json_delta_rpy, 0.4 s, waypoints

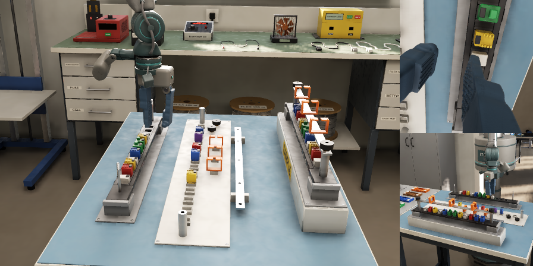R 488 245 85, 0 0 -100, -100 -1 0, 34. Base. Camera 874 -800 504, -22 90 -38, 97 24 1

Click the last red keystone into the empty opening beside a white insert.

{"arm": {"position": {"x": 39.3, "y": 2.8, "z": 17.4}, "rotation": {"roll": 0.4, "pitch": -0.3, "yaw": -45.0}}, "base": {"forward": 0.0, "left": -0.2, "turn_left": 0.0}}
